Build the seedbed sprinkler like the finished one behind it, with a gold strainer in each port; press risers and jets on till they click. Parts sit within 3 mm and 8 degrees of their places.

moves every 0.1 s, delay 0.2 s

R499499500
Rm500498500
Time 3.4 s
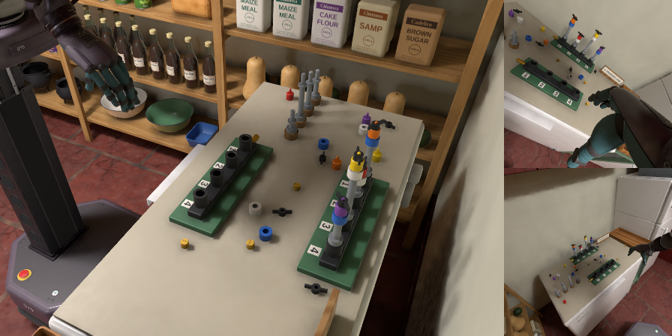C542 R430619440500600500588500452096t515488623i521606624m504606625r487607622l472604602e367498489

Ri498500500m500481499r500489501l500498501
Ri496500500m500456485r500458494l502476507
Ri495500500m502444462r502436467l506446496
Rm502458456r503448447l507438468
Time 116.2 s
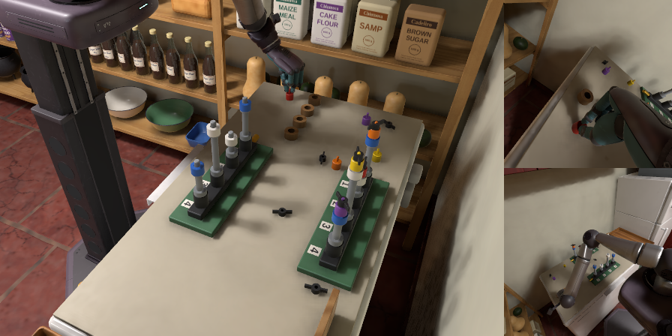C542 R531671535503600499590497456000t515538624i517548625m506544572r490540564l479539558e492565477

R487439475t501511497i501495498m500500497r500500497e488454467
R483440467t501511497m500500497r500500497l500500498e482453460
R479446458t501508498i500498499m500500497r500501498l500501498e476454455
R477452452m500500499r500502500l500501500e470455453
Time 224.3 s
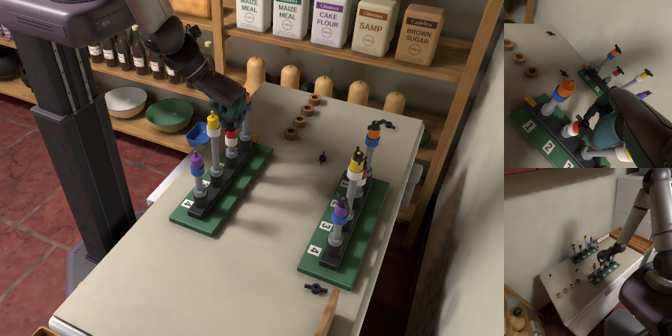C542 R489644449503600499598497482006t515532624i516562625m507545563r490543556l478542551e437511431

Rt500497500m500499505r500499502l500499501
Rm500500506r500498506l501498505
R500492500t500498500i499502500m500499504r500498504l500499504
R501479501m500498504r500498507l501499506
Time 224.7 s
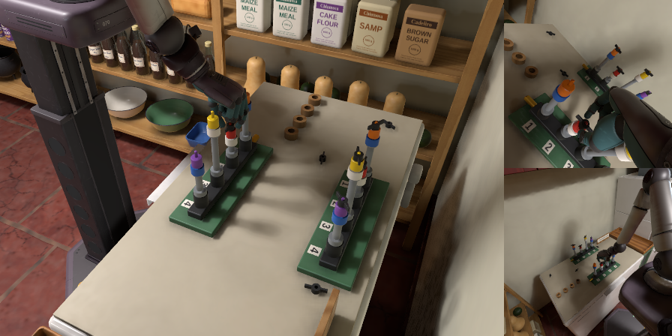C542 R489644449503600499598497482012t515528624i516566625m507544567r490542558l478540552e437511431

R513471504500499499500m500499504
R533472509m500499504r500499505l501499504
R552482514500498500500r500500502l500500502
R565494517500498500500m499501502
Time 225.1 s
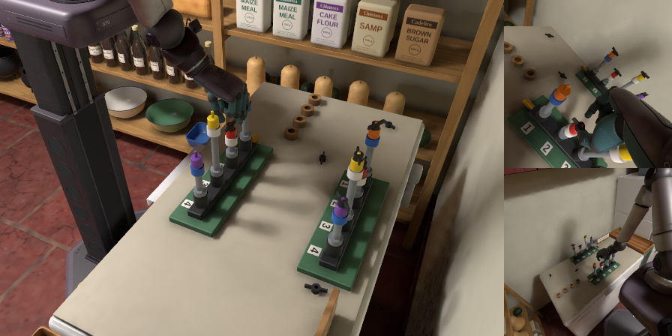C542 R493637450503600499598497482013t514527624i515568625m507542572r490540565l479539558e436504436

R569505518500498500500
R568514518500498500500
R566522517m500501501
R563529517500498500500
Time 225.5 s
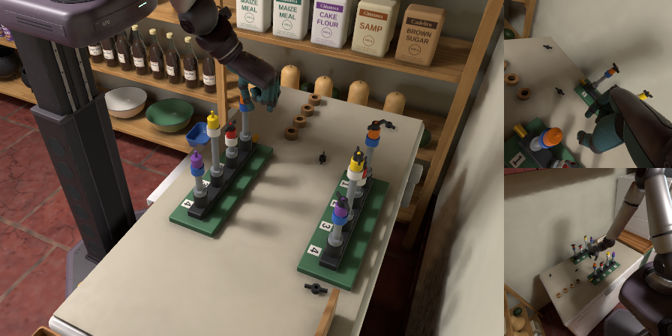C542 R515637455503600500599497485014t514526624i515568625m506543573r490540566l478539559e451506445

R559536516
R554543515500498499500
R547550512499498499500
R538558509499498499500
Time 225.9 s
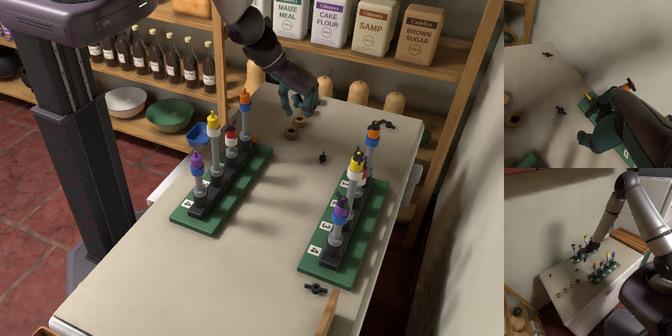C542 R533646460502600500599498486014t514526624i515568625m506544574r490540566l478539559e468518451

R526560507e528563498
R515557504500499499500e518559492
R506544501500499499500
R501526499
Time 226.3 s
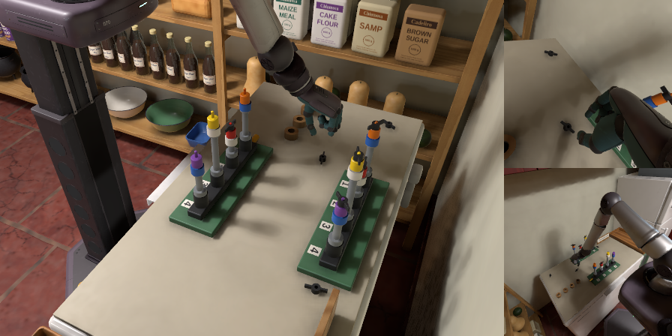C542 R546667463502600500599498489014t514526624i515568625m506544574r490540566l478539559e479537452

hold
hold
hold
hold
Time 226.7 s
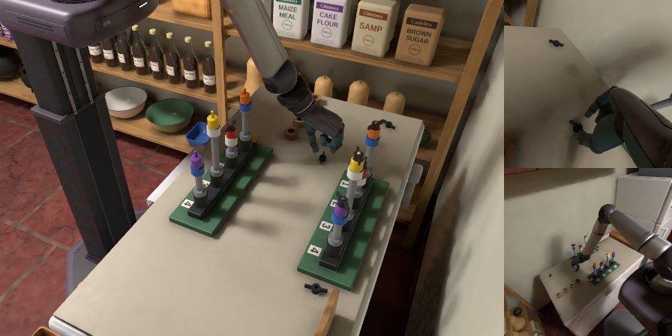C542 R547674463503600500599497489014t514526624i515568625m506544574r490540566l478539559e480544451

hold
R498499500
hold
R498499499
R498499499
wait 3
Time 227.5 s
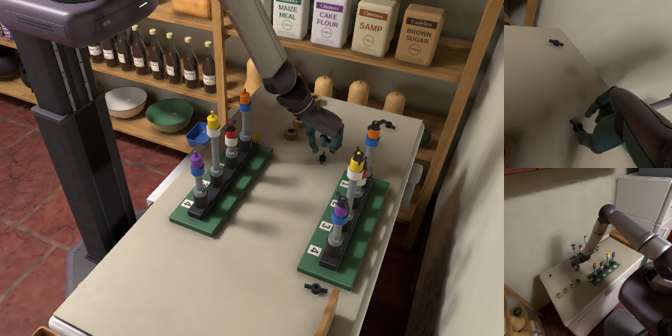C542 R547674463503600500599497489014t514526624i515568625m506544574r490540566l478539559e480544451

R499505500
R499510500
R499514500
R499514500t500505500i500495500
R499510499
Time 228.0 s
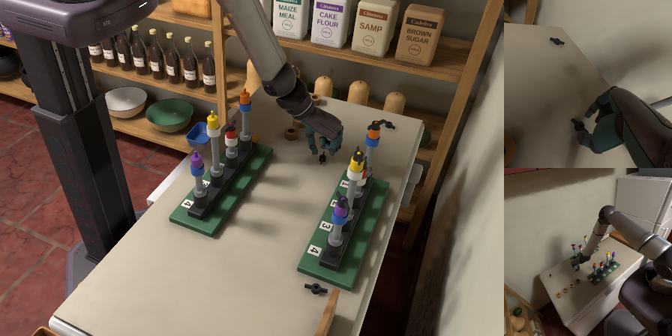C542 R547677463503600500599497489014t514526624i515568625m506544574r490540566l478539559e480546450

R499506500
R499502499t501504500i501495500
Rt501504500i501495500
Rt500504500i500495500
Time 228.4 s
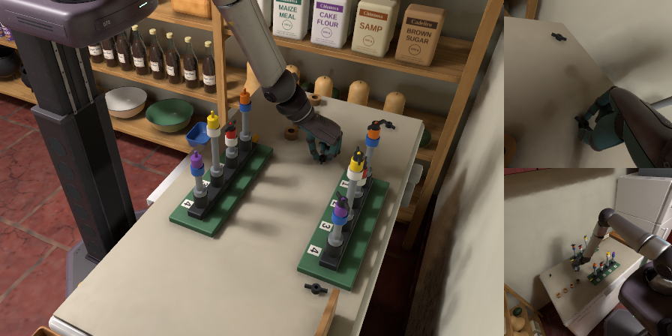C542 R547679463503600500599497489006t515532624i515562626m506544574r490540566l478539559e480549450

Rt500501499i500498499
Rt501505498i501494498m500500499r500500499l501500499
Rt501510497i502491497m500500497r500500497l501500497
hold
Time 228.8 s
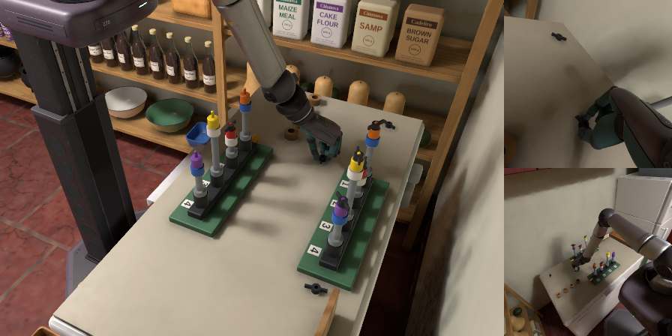C542 R547679463503600500599497489004t515532624i516560625m506544574r490540565l479539559e480549450

R499497500m500500497r500500497
R499487500i501491497m500500497r500500497l501500498
R499473500500501500500m500500497l501501498
R496456500500502500500m500500497r500500497l500500498
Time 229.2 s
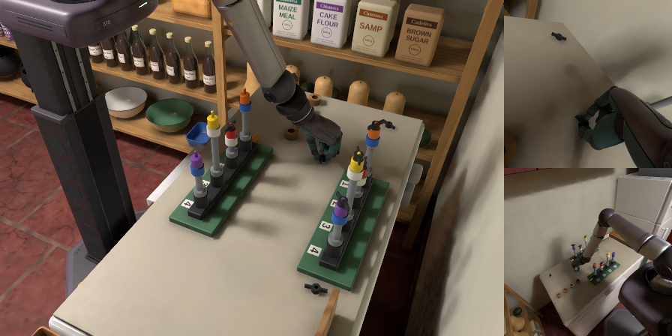C542 R547679463503600500599497489003t515534624i516560625m506544570r490540562l479539556e480548450

R493444500500503500500m500500497r500500497l500500498
R487436500500503500500
R483434500500503500500m500500497r500501498l500501498
R476435500500504500500
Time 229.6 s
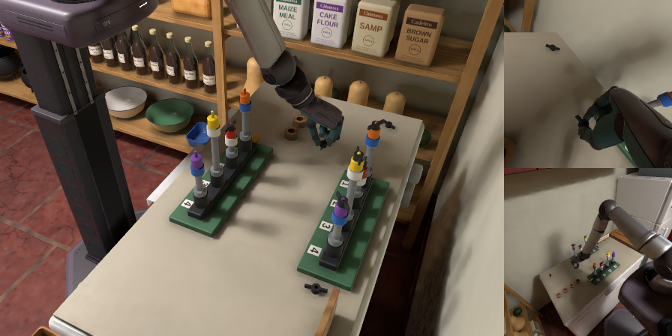C542 R545660463504600499599496486003t515534624i516560625m506544567r490540558l479540553e478533453

R471438501500504501500m500500497
R465441501500504501500r499501499l500501499
R460445502500504501500
R454449501500504500500
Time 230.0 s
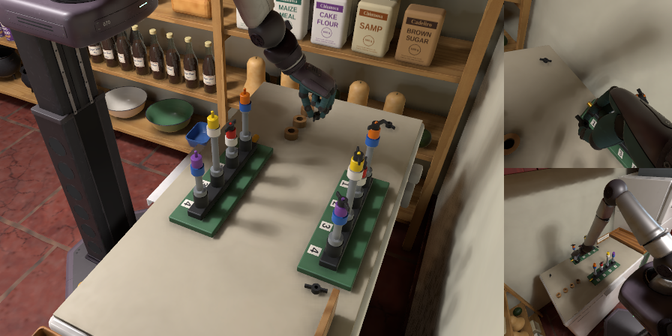C542 R537642463503600499598497482003t515534624i516560625m506544564r490541557l479541552e469512459

R449454502500504500500m500501499r500501499
R444459502
R441465502501503500500
R437475502501504500500e451470501
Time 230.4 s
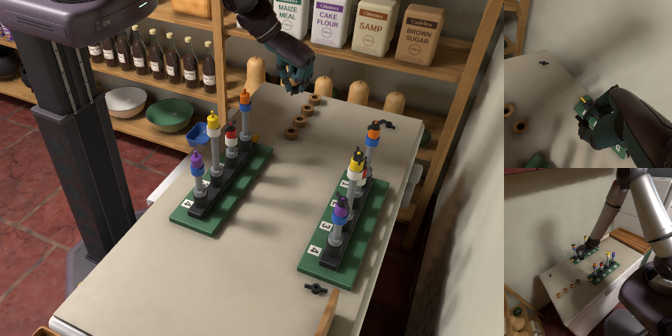C542 R522626464503600499597496478004t515534624i516560625m507545563r490542556l478541551e454496463

R437485502501504501500e458479498
R449503502500503501500
R465516501500502501500
R482518501
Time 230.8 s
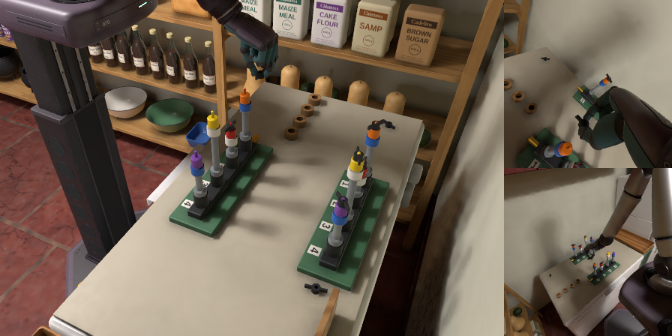C542 R502620464503600499597497474004t515534624i516560625m507545563r490542556l478541551e440488462

R492512501
hold
hold
hold
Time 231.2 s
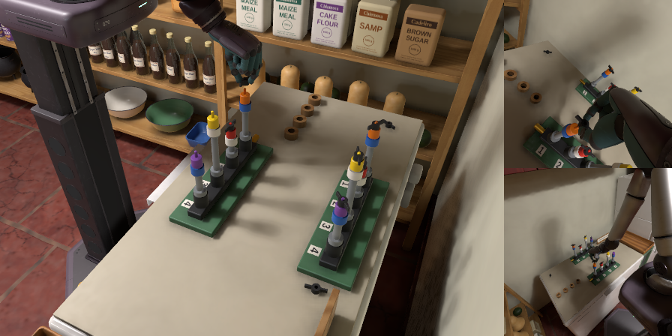C542 R498625465503600499596497473004t515534624i516560625m507545563r490542556l478541551e442491458

hold
R499502499500495499500
R499505499500491499500
R498508499500491500500
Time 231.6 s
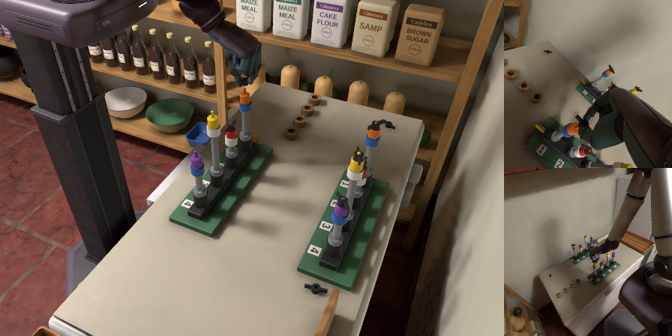C542 R498625465503600499596497474004t515534624i516560625m507545563r490542556l478541551e442491458

R498510500
R499512500500498500500
R499513501t501507498i501494498r500501500
R499511500t500502499i500498499
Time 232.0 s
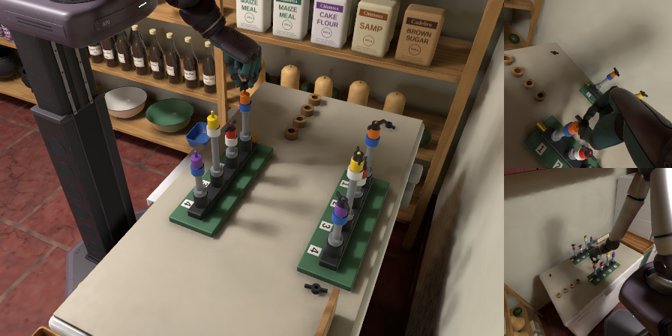C542 R498629465503600500598497481004t515534624i516560625m507545563r490542556l478541551e443494453

Rt500499500i500501500r500499500
Rt500497500i500503500r500499500
Rt500495500i500505500
hold
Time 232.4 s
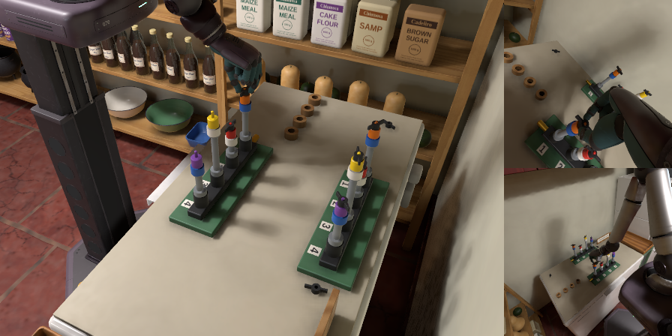C542 R498631465503600499598497482007t515531624i516562625m507545563r490542556l478541551e445497451

Rm500499503r500499502l500499501
Rm500498507r500499504l501497503
R499497501t500498500i499502500m500498507l500498505
R500486501m500500506r500500506
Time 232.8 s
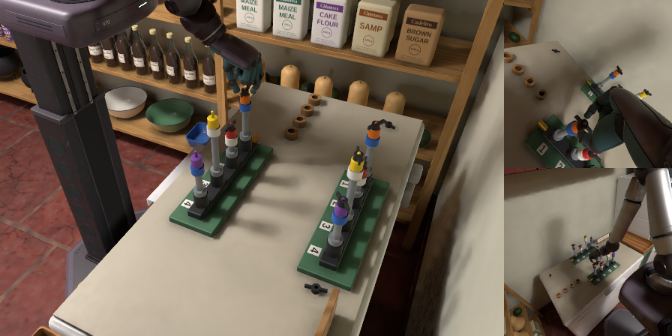C542 R498631465503600500598497482012t515528624i516566625m507544565r490541558l478540553e445497451

R505474503499498499500m500500505r500500505l500500502
R523470509496495498500m500501503r500500504l501500502
R542475517494491497500m500500502
R559485523493489496500m500500502r500500502l501500502
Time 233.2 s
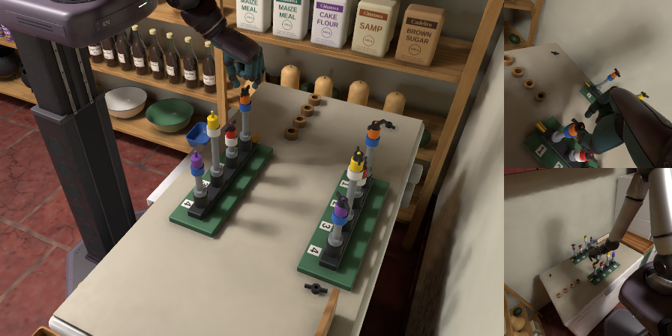C542 R501624466504600497599495484014t515526624i515568625m507543573r490540565l479539557e442492456

R566494525493488496500l500500502
R568501526492488495500
R567506526492487496500
R567509526491487496500
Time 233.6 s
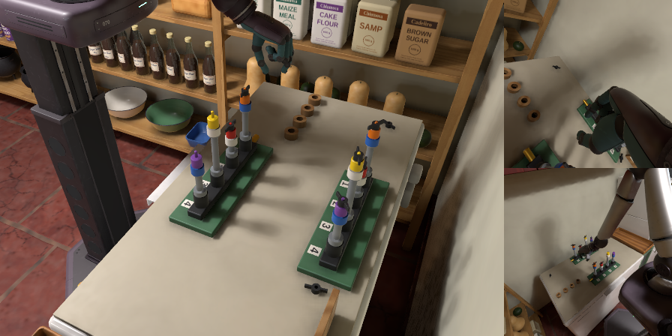C542 R523622474509599490600491498014t515526624i515568625m507543574r490540566l479539559e452493466

R566511525491487496500
R565514525491488496500
R565517525491488496500
R564520525491488497500
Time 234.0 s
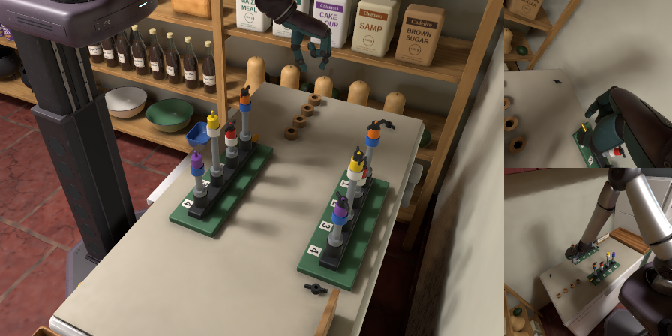C542 R546626482515597482598488514014t515526624i515568625m507543574r490540566l479539559e466501474

R563523524491488497500
R562527523490488497500
R560530522490488497500
R558535522490488498500
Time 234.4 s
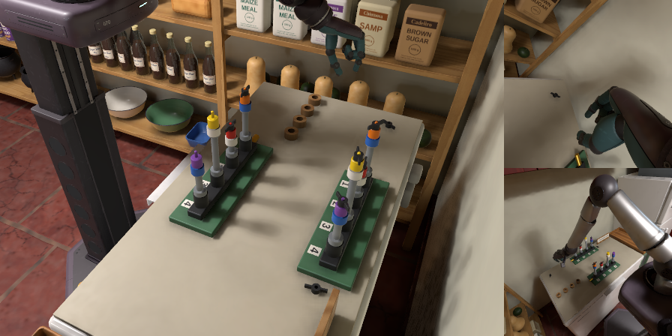C542 R567634489520595474595488528014t515526624i515568625m507543574r490540566l479539559e479514484

R556539521490489498500
R552545519490489498500
R547550518490489498500
R538557515490489499500
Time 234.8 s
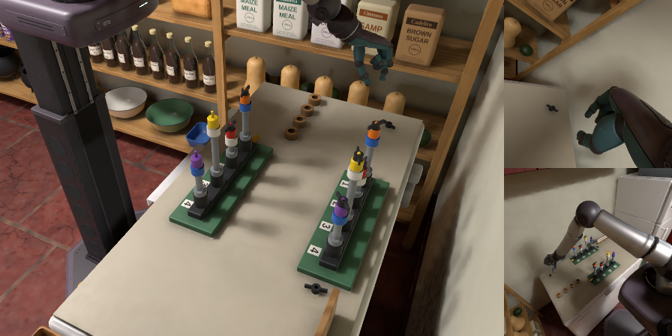C542 R586647496525591467590490542014t515526624i515568625m507543574r490540566l479539559e489533495

R530562511489489499500
R519561507491490499500
R509554504492492499500
R502536500
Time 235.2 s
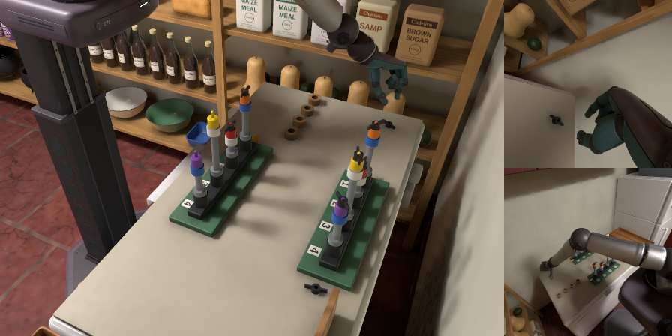C542 R596664500529587461585495552014t515526624i515568625m507543574r490540566l479539559e494559502

R499519499
hold
hold
hold
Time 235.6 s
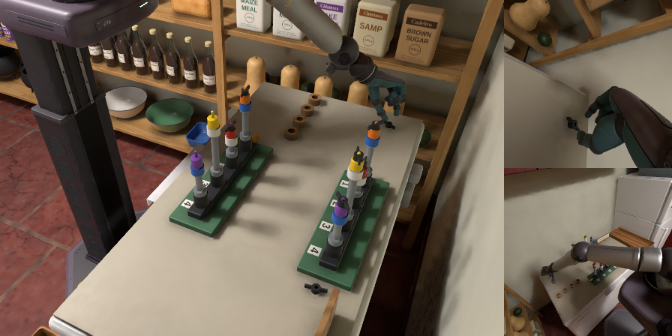C542 R597674500531585458583497556014t515526624i515568625m507543574r490540566l479539559e493569503

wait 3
R499498499
hold
hold
R498498499
hold
hold
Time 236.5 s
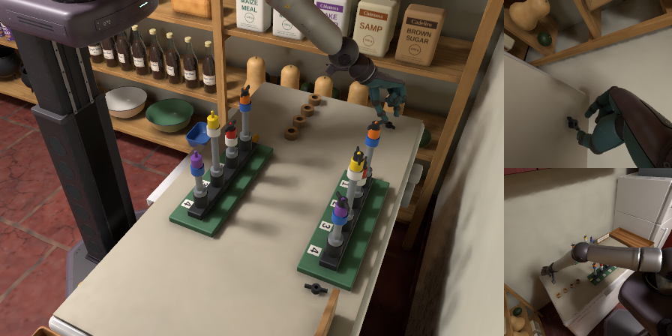C542 R597674500531585458583497556014t515526624i515568625m507543574r490540566l479539559e493570502

hold
R499504499
R499510499
R498515499
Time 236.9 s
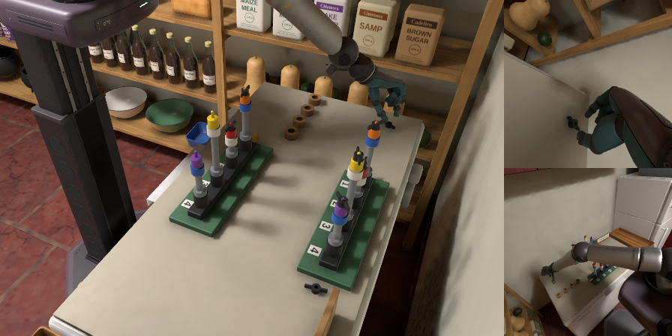C542 R597674500531585458583497556014t515526624i515568625m507543574r490540566l479539559e493570502

R498514500t500504500i500496500
R498510500
R498506500t500504500i500496500
Rt500504500i501496500
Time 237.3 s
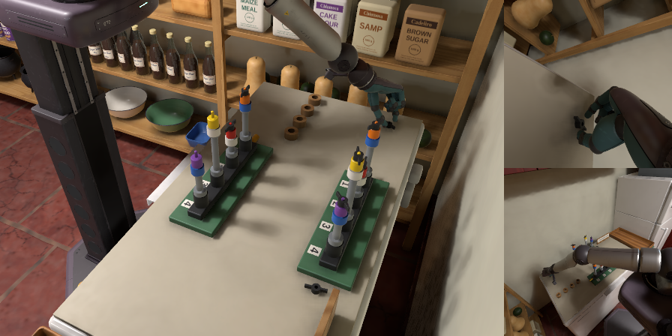C542 R597679500531585458583497556010t515529624i515565625m507543574r490540566l479539559e493575502

Ri501496500
Rt500503500i500496500
Rt500504500i500495500
Rt500503499i500497499
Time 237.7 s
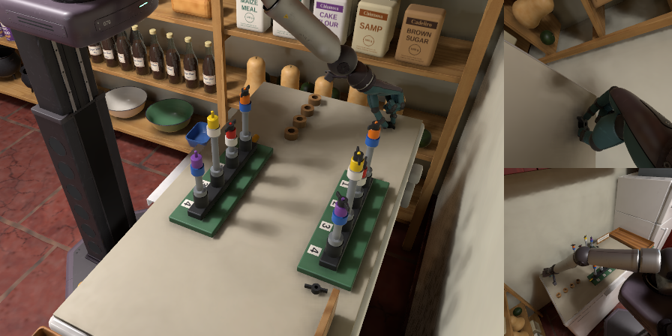C542 R597679500531585458583497556006t515531624i516561626m507543574r490540566l479539559e492576503

Rt501507498i501494498m500500498r500500497l500501498
Rt501508497i501493497m500500497l501500497
R499497499t501505499i500496499r500500497l501501497
R499486499t501506499m500500497r500500497l501501498
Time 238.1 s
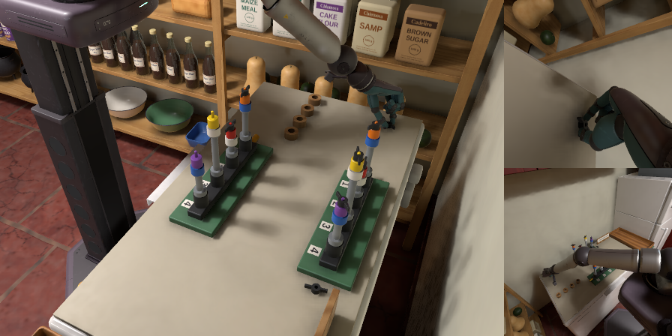C542 R597679500531585458583497556004t514532624i516560625m507543572r490540564l479539557e492576503

R497471498t501504499i500498499m500500497r500500497l500500498
R491453492t501503499m500500497l500500498
R484443486i501496499m500500497r500501498
R475440476t500503499
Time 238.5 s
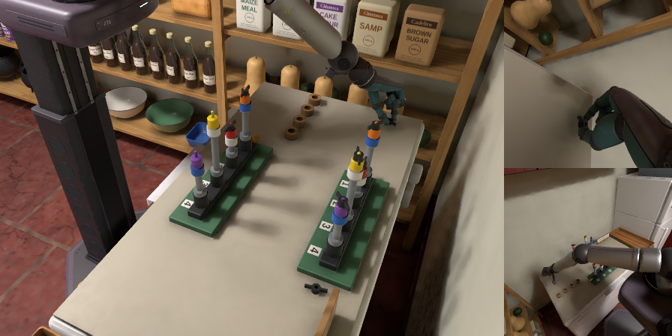C542 R596673499532585458583497556005t515532624i515561625m507544569r490540561l479540555e494567502

R469443469t500504499i501495499e492428460
R464449461t500505499i501495498l500501500
R462455456t500506499i501494498m500501498r499501498l500501499
R460461452t500508498i501493498l500501498
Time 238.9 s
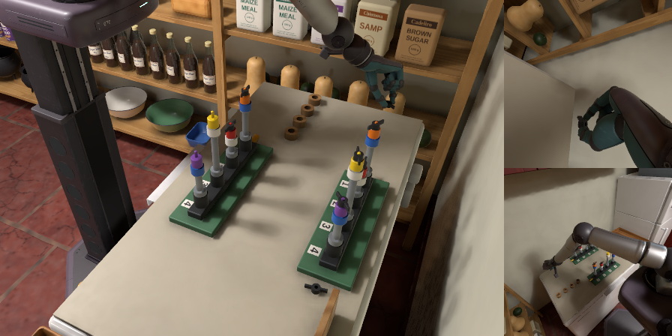C542 R587652488532585458583496556005t515532624i516560625m507544567r490541560l479540554e492543490

R459466450500501501500t500509498m500500497r500501497
R459469448500505501500i501492497m500500497r500501498l500501498
R458472447500510501500t501509497i501490497r500501498
R457474448500514500500
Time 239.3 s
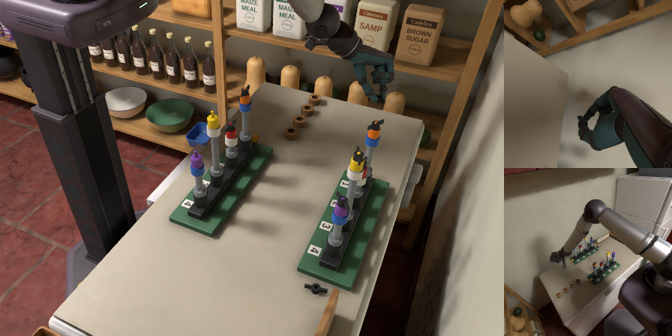C542 R575642474531585458584497555004t515533624i516560625m507544564r490542557l478541552e484527474

R455477448500516500500
R453479449500517500500
R451480450500517500500
R448482453500517500500
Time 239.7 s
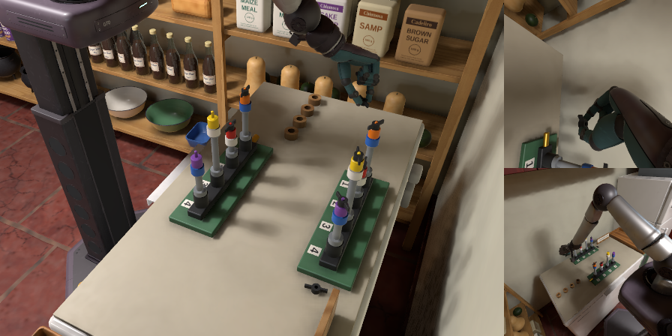C542 R559634455523585453592496538004t515533624i516560625m507544563r490543556l478542551e476516470

R445483456500517500500e477473496
R442485460500518501500e478475498
R439486464500518501500
R437488468500518501500
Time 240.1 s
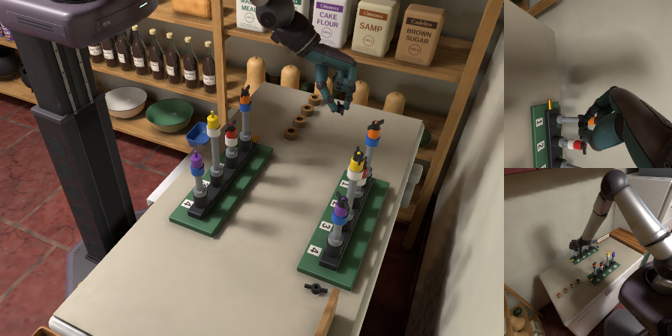C542 R541629441513585450598496519004t515533624i516560625m507544563r490543556l478542551e469507468

R435489471499517500500
R433491474499517500500
R432492477500517500500
R431494479500517500500
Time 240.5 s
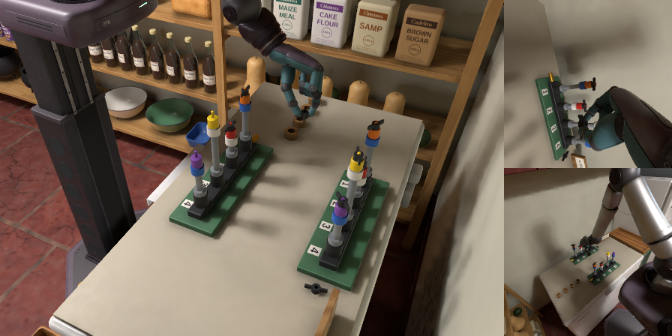C542 R520625432503585448600496500004t515533624i516560625m507544563r490543556l478542551e461499468

R431495480500517501500
R431497480500517501500
R432499480500517501500
R432503478500518500500t499507499i501491498m500501500
